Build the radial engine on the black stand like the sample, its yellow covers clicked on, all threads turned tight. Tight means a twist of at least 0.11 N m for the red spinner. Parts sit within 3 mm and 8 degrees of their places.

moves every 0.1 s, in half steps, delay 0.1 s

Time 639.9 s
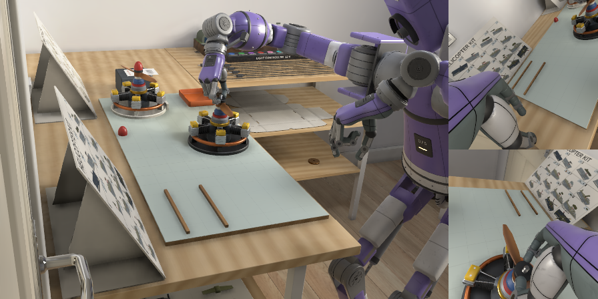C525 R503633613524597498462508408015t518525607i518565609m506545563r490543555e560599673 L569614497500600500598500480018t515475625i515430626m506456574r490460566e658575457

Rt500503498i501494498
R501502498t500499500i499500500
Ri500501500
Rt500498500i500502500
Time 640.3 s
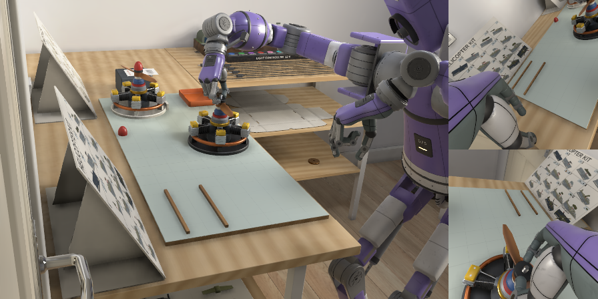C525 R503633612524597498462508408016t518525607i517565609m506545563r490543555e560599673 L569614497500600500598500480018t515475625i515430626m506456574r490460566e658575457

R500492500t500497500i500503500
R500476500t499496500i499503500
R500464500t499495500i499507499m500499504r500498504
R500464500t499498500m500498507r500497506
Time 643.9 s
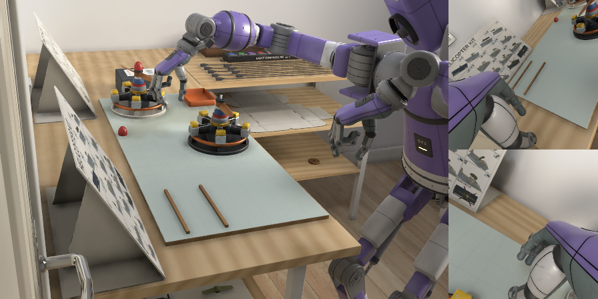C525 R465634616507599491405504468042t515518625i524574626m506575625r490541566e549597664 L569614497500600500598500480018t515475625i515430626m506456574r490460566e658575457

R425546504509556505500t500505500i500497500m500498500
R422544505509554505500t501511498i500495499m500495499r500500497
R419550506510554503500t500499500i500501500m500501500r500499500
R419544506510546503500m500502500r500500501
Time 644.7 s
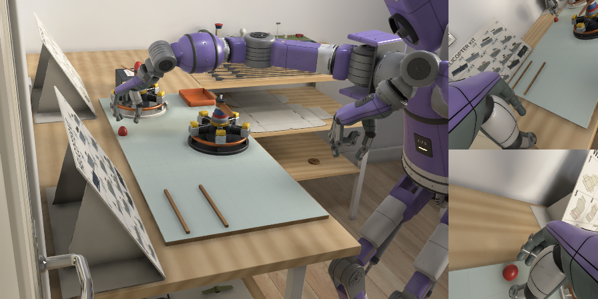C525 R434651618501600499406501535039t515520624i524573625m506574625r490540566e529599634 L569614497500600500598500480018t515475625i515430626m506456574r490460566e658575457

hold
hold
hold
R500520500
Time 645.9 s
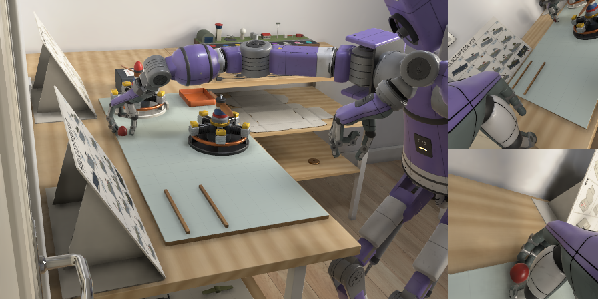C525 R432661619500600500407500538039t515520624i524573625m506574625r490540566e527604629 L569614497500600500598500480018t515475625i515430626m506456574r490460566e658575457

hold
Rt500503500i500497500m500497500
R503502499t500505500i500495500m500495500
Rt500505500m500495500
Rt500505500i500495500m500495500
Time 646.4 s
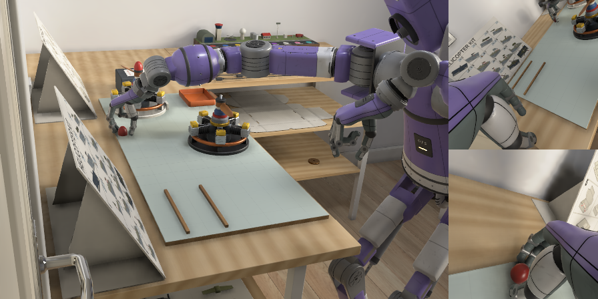C525 R432661618499600500407499538035t515522624i524571625m506572625r490540566e527604629 L569614497500600500598500480018t515475625i515430626m506456574r490460566e658575457

Rt500504500i500495500m500495500
Rt500504500i500495500m500495500
Rt500504500i500495500m500495500
R500498500t500500499i500499500m500499500
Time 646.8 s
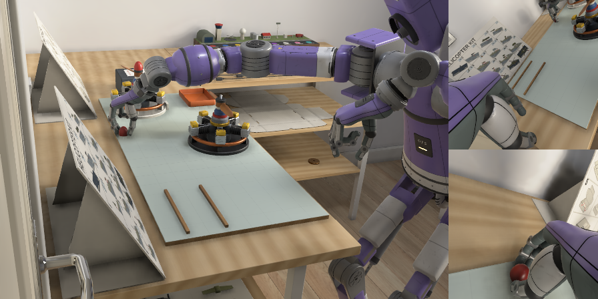C525 R432661618499600501407499538024t515526624i524565625m506566626r490540566e527604629 L569614497500600500598500480018t515475625i515430626m506456574r490460566e658575457

R500484500500498500500t501507498i499497499m500497498r500500499
R505470498500496500500t501515496i499494498m500494497r500500497
R526458498500484500500t502520494i499492497m499492496
R551454498500472500500t501518495r500500497
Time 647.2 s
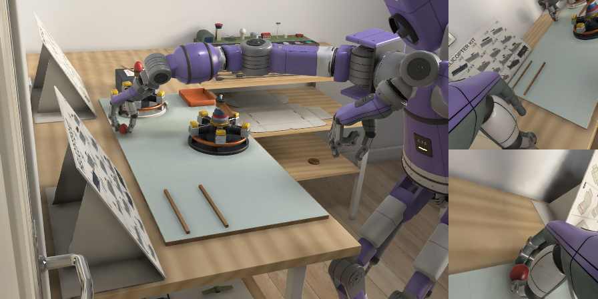C525 R432658618499600501407499536022t515527624i524564625m506564625r490540565e528602630 L569614497500600500598500480018t515475625i515430626m506456574r490460566e658575457

R570450497498458499500i499491497m499491497r500500497
R578448495498448499500
R578450495499442497500r500500497
R574454495501442498500r500500497
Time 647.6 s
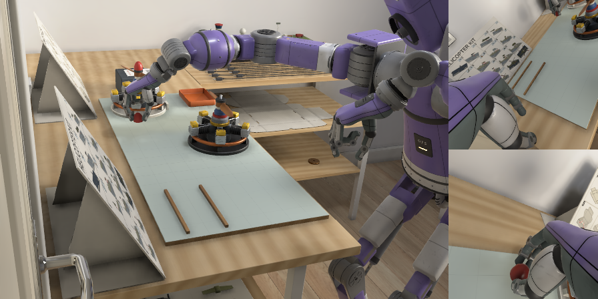C525 R445647617499600500400499509020t515529624i524564625m506564625r490540561e537599650 L569614498500600500598500480018t515475625i515430626m506456574r490460566e658575457

R571456495498440499500
R570456497498438499500r500501497
R568458496498438499500
R568458496498436499500
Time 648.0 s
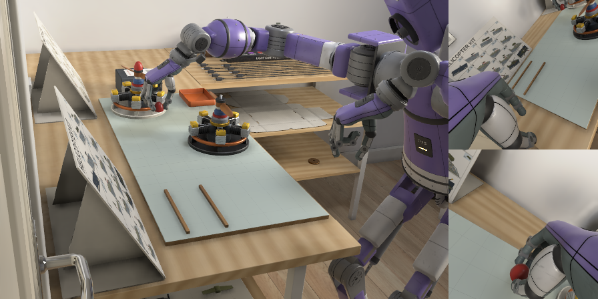C525 R460638616499600500406499467020t515528624i524564625m505564625r490541558e547598663 L569614497500600500598500480018t515475625i515430626m506456574r490460566e658575457

R569460494499436497500r500501499
R569460494501438498500
R571460495500438500500
R573462496498440499500e516508513 Le500498500
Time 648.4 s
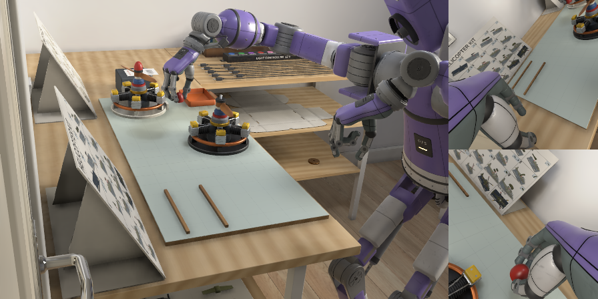C525 R475629615499600500430499428020t515528624i524564625m505564625r490542556e553597668 L569614497500600500598500480018t515475625i515430626m506456574r490460566e658575457

R581462494499440497500
R581464494499444497500
R583472493499448497500
R576486494499460497500
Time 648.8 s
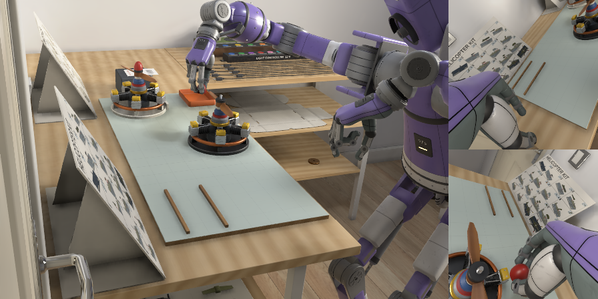C525 R491622614499600500466499406020t515528624i524564625m505564625r490542556e557598671 L569614497500600500598500480018t515475625i515430626m506456574r490460566e658575457

R554502497498472499500
R530514498498484499500
R512514500
hold
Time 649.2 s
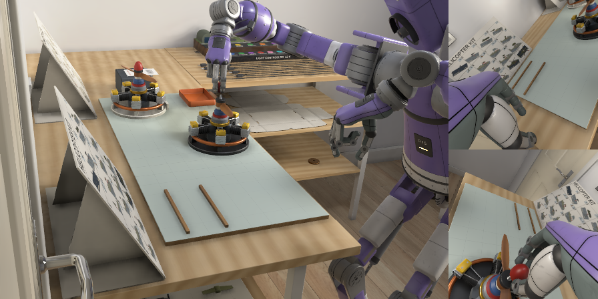C525 R503621613499600499487499401020t515528624i524564625m505564625r490542556e561599674 L569614497500600500598500480018t515475625i515430626m506456574r490460566e658575457

R500500500501500498500
hold
hold
hold
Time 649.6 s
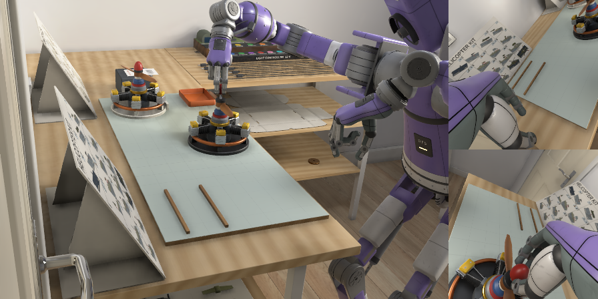C525 R503622613500600499488499401020t515528624i524564625m505564625r490542556e561599674 L569614497500600500598500480018t515475625i515430626m506456574r490460566e658575457

R500504500
R501508503498500499500
R501510503
R499510502
R500512500
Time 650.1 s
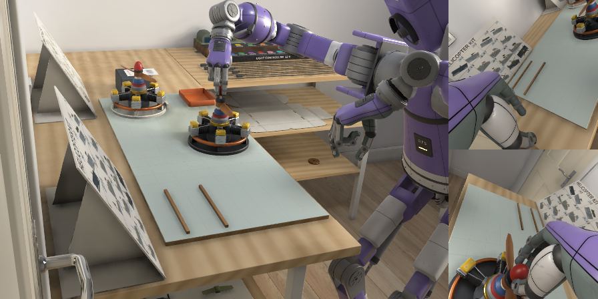C525 R503623613500600498487498401020t515528624i524564625m505564625r490542556e562599674 L569614497500600500598500480018t515475625i515430626m506456574r490460566e658575457

R500512500
hold
hold
hold
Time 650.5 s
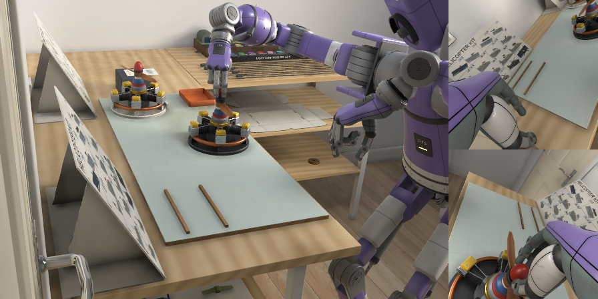C525 R503625613500600498487498401020t515529624i524564625m505564625r490542556e562600674 L569614497500600500598500480018t515475625i515430626m506456574r490460566e658575457

Rt500516495i498491497m501493497r500501500
Re504488502 Le500500500
Rt500515496i498491498
Ri498492498e508480502
R500502500t501515496e507478504
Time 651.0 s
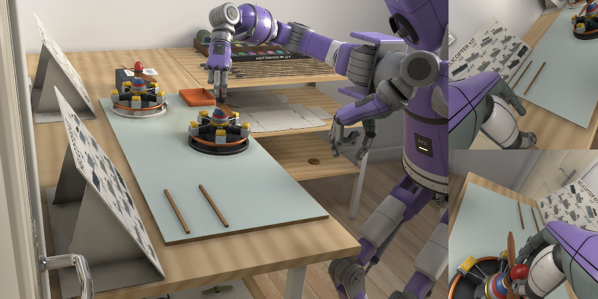C525 R503625613500600498487498401020t515528624i524564625m507564625r490543556e562598675 L569614497500600500598500480018t515475625i515430626m506456574r490460566e658575457

Re506474501
hold
Re504478500
R500502500500520500500
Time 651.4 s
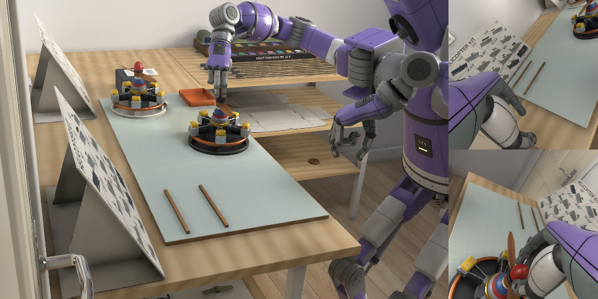C525 R503625613500600498488499401021t515528624i523564625m507564625r490543556e564594675 L569614497500600500598500480018t515475625i515430626m506456574r490460566e658575457

R500504500500564500500
R502504501500596500500
R501502503500604500500e562440516
R501504503500600500500e550416500
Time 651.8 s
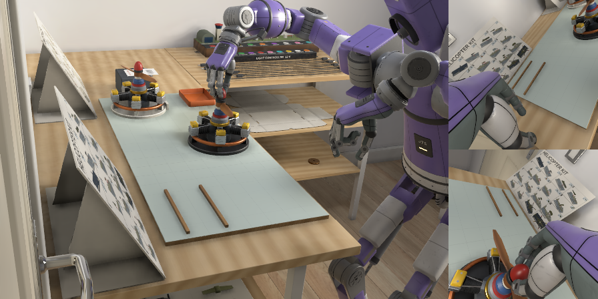C525 R503625613500600499443499418021t514529624i523564625m507564625r490543556e572587679 L569614497500600500598500480018t515475625i515430626m506456574r490460566e658575457

R502504501500596500500
R502504501500590500500
R502504501498592499500
R500504500500600500500
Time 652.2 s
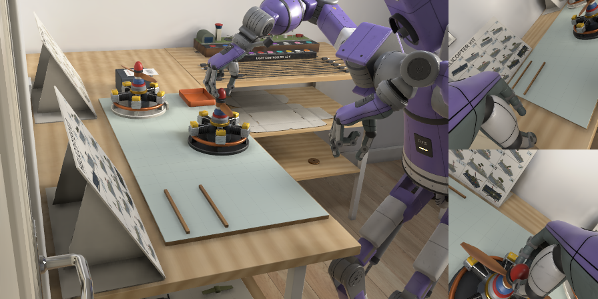C525 R503625613500600500404499472021t514529624i524564625m507565625r490543556e578572677 L569614497500600500598500480018t515475625i515430626m506456574r490460566e658575457

R500504500500602500500t503514496
R500504500499600502500
R500502500501592503500
R501504503502580501500
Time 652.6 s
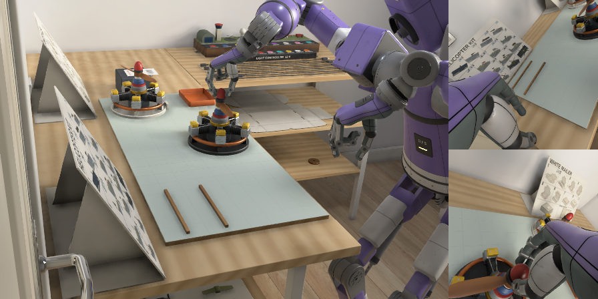C525 R503625613498600500409499542021t514529624i523564625m507565625r490543556e565572671 L569614497500600500598500480018t515475625i515430626m506456574r490460566e658575457

R500504504500570500500e445504459
R500504504498562499500e474440452
R501504503501560498500m500494498e486406438
R501504503501580498500e487390411
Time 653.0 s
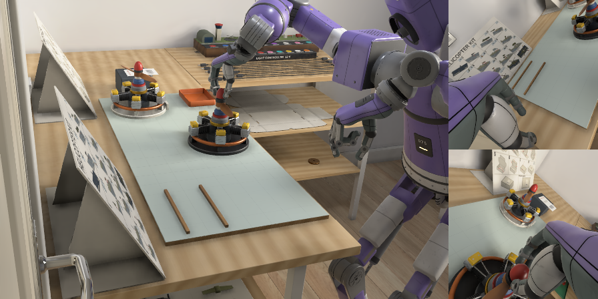C525 R503625613499600500440499580021t515528624i523564625m507564625r490543556e553572662 L569614497500600500598500480018t515475625i515430626m506456574r490460566e658574457

R502504501501594498500e485396394
R500502500502568501500
hold
hold
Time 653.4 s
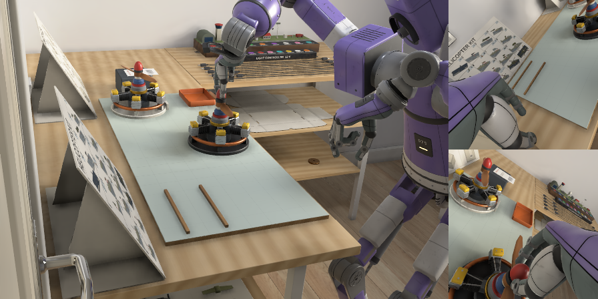C525 R503625613499600502485498599021t515528624i523564625m507564625r490543556e550554644 L569614497500600500598500480018t515475625i515430626m506456574r490460566e658574457

hold
R500500500
hold
hold
hold
R500500500
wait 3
Rt501514497
R500502500500496500500t500507499i499496499m500497499
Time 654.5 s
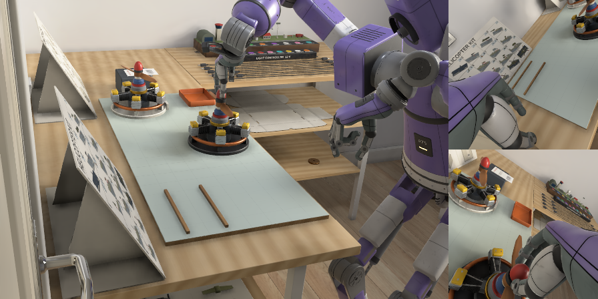C525 R503625613499600502486498599021t515528624i523564625m507564625r490543556e549553643 L569614497500600500598500480018t515475625i515430626m506456574r490460566e658575457

R501502503498492499500t500499500i500501500m500501500
R498500504498484499500
R496498503498472499500t500499500i500502500m500502500
R497498501498438499500t500499500i500502500m500502500
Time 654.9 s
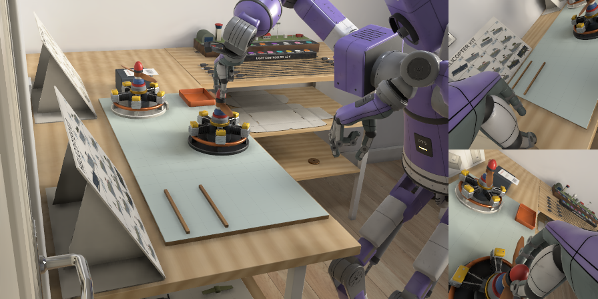C525 R503625613500600501477499597024t515526624i523565625m507565625r490543556e550554645 L569614497500600500598500480018t515475625i515430626m506456574r490460566e658575457

R499500502498406499500t500499500i500503500m500503500
R502500501500394500500t500499499m500502500e553546591
R501500498500394500500i500501500
R499500497500390500500t499500499e577528572
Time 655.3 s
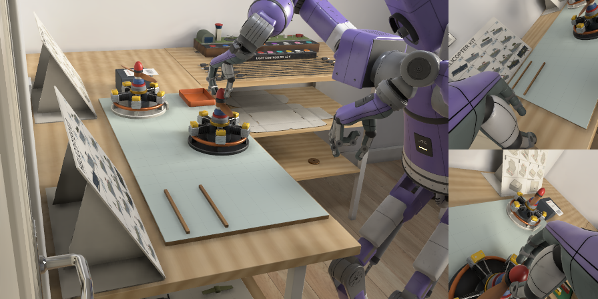C525 R503625613500600500422500563029t516524624i523568625m507568625r490543556e558561660 L569614498500600500598500480018t515475625i515430626m506456574r490460566e658575457

R499498497500390500500i500501500m500501500r500499502
R502498501499394502500t500500501r500499505
R501498503499402502500r500499505
R499498502499408502500t500500501m499500500r500499505
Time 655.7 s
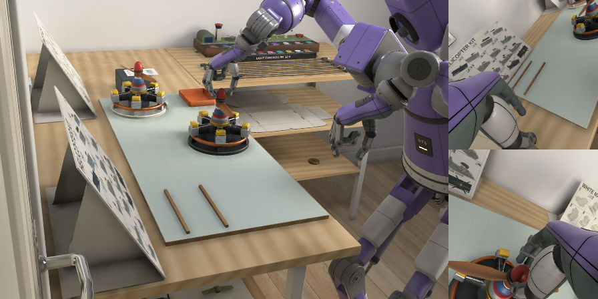C525 R503625613501600500401501489030t515524624i524569625m507569625r490542559e574565672 L569614497500600500598500480018t515475625i515430626m506456574r490460566e658575457

R498498504499412502500r500499505e512548525
R498498504500412500500r500498504e486588526
R499500502502402501500r500499503e462602516
R499500497502394501500
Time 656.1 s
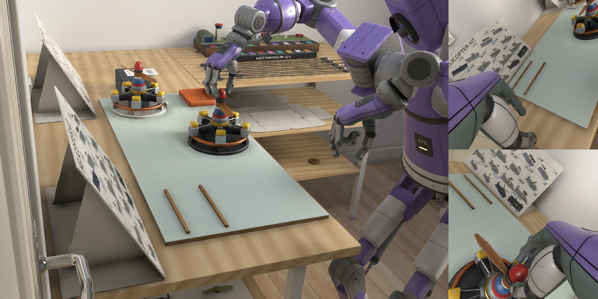C525 R503625613500600500427500431030t515524625i524569625m506569625r490540565e577576678 L569614497500600500598500480018t515475625i515430626m506456574r490460566e658575457

R499500497502390501500
R500500500502388501500
R500500500500388500500
R500500500500388500500
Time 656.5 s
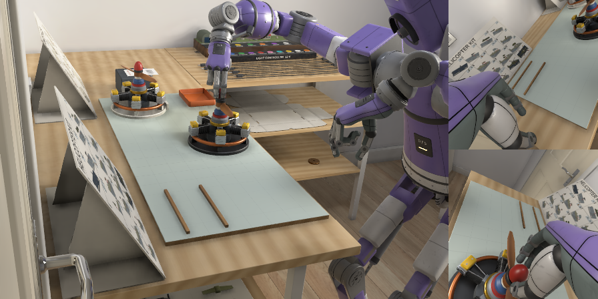C525 R503625613500600500500500400030t515524625i524569625m506569625r490540566e564589675 L569614497500600500598500480018t515475625i515430626m506456574r490460566e658575457

R502500501502388501500
R502500501502392501500e418534428
R499502502503422499500
R499500502503456499500e472498469 Le500502500
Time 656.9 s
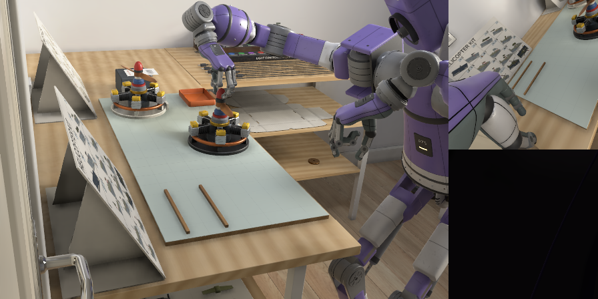C525 R503624613500600498571499429030t515524625i524569625m506569625r490540566e546598661 L569614497500600500598500480018t515475625i515430626m506456574r490460566e658574457

R502502501504476500500e491482488 Le500502500
R502498501502482501500e495474493 Le500502500
R500500500502482501500e497472494 Le500502500
R497502501500482500500e497470494 Le500502500
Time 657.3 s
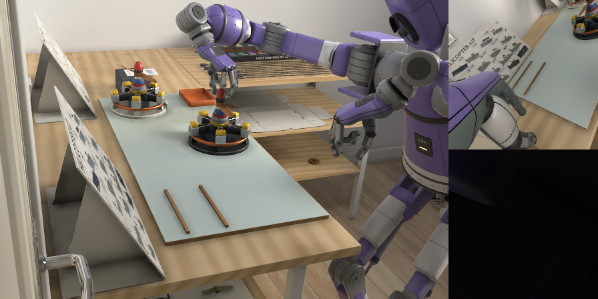C525 R503625613500600499583500444030t515524625i524569625m506569625r490540566e542595657 L569614497500600500598500480018t515475625i515430626m506456574r490460566e658575457

R499500502500482500500e498470492
R501500503500480500500e497470489
R502502501502480501500e495470488
R499500502502482501500
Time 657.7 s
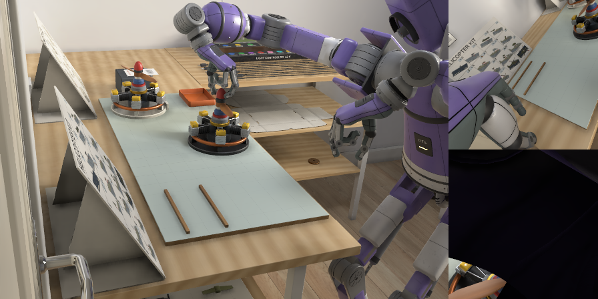C525 R503625613500600499590500456030t515524625i524569625m506569625r490540566e541589655 L569614497500600500598500480018t515475625i515430626m506456574r490460566e658575457

R500500500500482500500e497476489
R500502500500484500500
hold
R500502500
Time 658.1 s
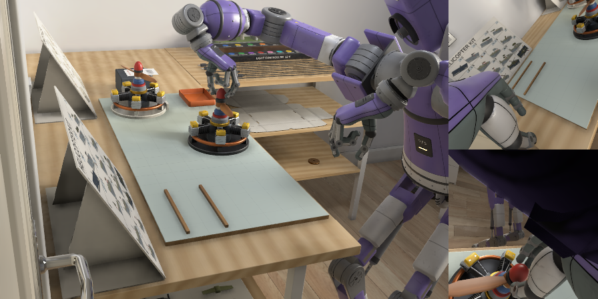C525 R503625613500600499595500468030t515524625i524569625m506569625r490540566e540584653 L569614497500600500598500480018t515475625i515430626m506456574r490460566e658575457

hold
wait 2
R500500500500502500500t500506500i500495500m500495500
R500500500500506500500
R500500500500508500500i500495500m500495500
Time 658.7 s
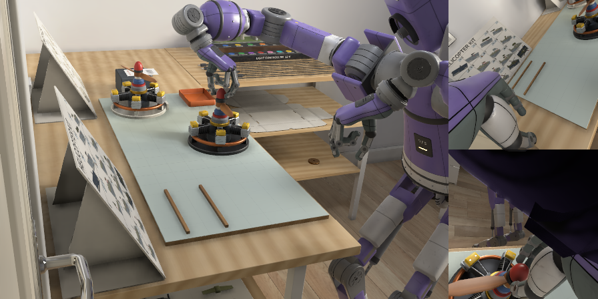C525 R503625613500600500594500467025t515527625i524567625m506567625r490540566e540584653 L569614497500600500598500480018t515475625i515430626m506456574r490460566e658575457

R500500500500516500500t500501500i500499500m500499500
R500502500500550500500t501507498i499497499m500498499e513538530
R500502500500586500500t501513496i499494498m500495498r500500497
R498502504500606500500t502518495i499492498m500493497
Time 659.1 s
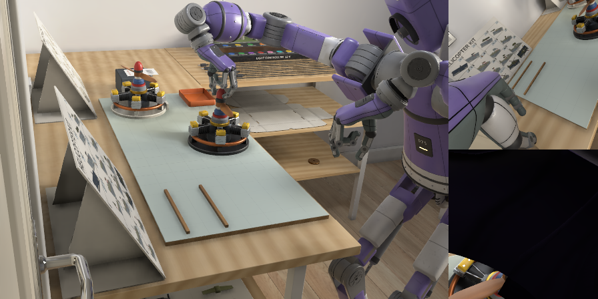C525 R503625613499600500582501443022t514528625i524566625m506565625r490540566e542588656 L569614497500600500598500480018t515475625i515430626m506456574r490460566e658575457

R499500502498608499500t503516496i499492498r500500497
R502500501498610499500i499491498r500500497e567546561 Le502500501
R502498501498610499500t504515496
R501498503500618500500r500500497
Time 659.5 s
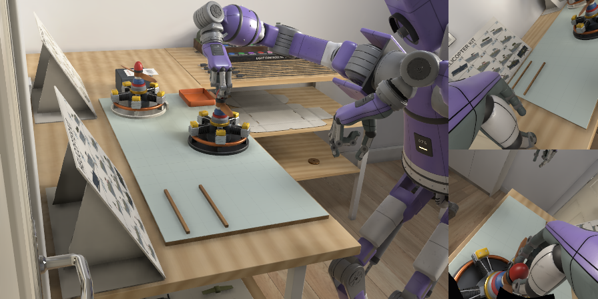C525 R503625613500600500522500402020t513529624i524565625m506564625r490540562e553599668 L569614498500600500598500480018t515475625i515430626m506456574r490460566e658575457

R502498501499614502500
R502500501499612502500r500501497e558520532
R501500498500610500500
R501500498500610500500e520504509
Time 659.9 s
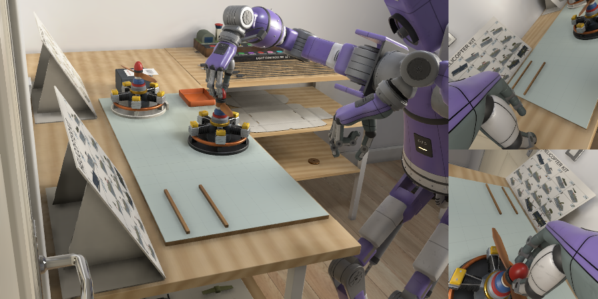C525 R503625614500600501441501420020t514529624i525565626m506564625r490541558e567604677 L569614497500600500598500480018t515475625i515430626m506456574r490460566e658575457

R501500498497608501500t504515495i498491497r500501498
R501500498499608502500
R501500498500610500500e452478476
R499500497500610500500
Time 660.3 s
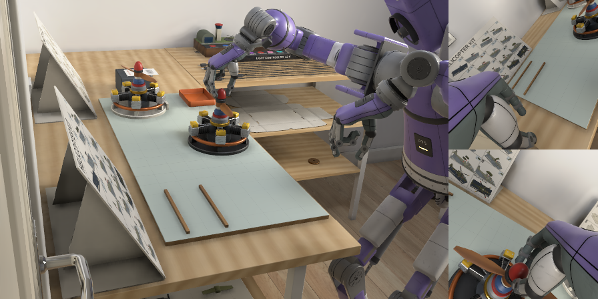C525 R503625614500600501401500486020t515529624i524565625m506563625r490542556e568602678 L569614498500600500598500480018t515475625i515430626m506456574r490460566e658575457

R499500497500604500500
R499498497502564501500
hold
R498498499501504498500t505517496r500501500
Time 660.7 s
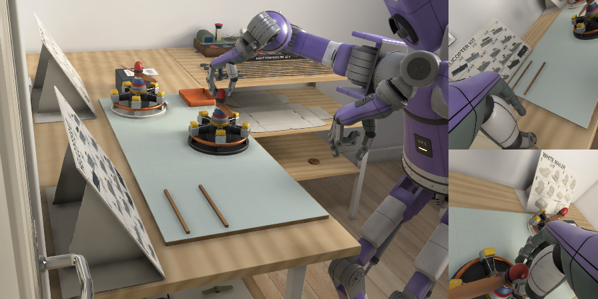C525 R503625613499600500410499543020t514529624i524565625m506563624r490542556e555598670 L569614497500600500598500480018t515475625i515430626m506456574r490460566e658575457

hold
hold
R498500499500496500500t504513497i499494499m500496499
R498500499500492500500t501504499i500498500m500499500
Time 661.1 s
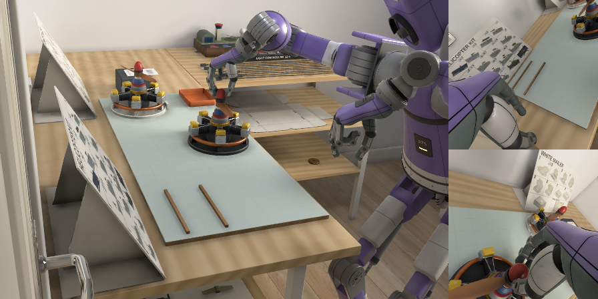C525 R503625614500600500410500544020t514529625i524565625m506563624r490543556e555598669 L569614497500600500598500480018t515475625i515430626m506456574r490460566e658575457

R496498498500482500500t500499500i500501500m500501500
R496500498500470500500t500499500m500501500
R499500497501442498500t500499500i500502500m500502500e540518526 Le500498500
R501500498501414498500t500499500i500503500m500503500
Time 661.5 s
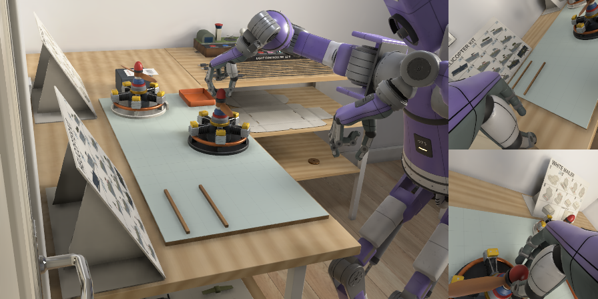C525 R503625613500600500404500528024t514526625i524565625m506564625r490543556e557598671 L569614497500600500598500480018t515475625i515430626m506456574r490460566e658575457

R500500500498398499500t500498500i500503500m500503500
R500502500498398499500e547524523
R500500500500398500500r500499503
R500500500499398502500m500501500r500499505
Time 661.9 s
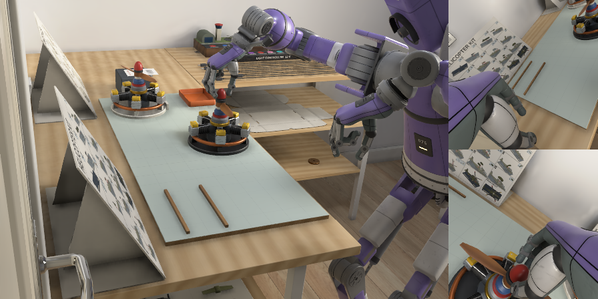C525 R503625613501600500410501457029t514524625i524569625m506568625r490543556e568603678 L569614498500600500598500480018t515475625i515430626m506456574r490460566e658575457

R499500502498398499500m500501500r500499505e484504491
R499500502498398499500m500501500r500499505
R498500499500396500500m500501500r500499505
R500502500499398502500r500499504
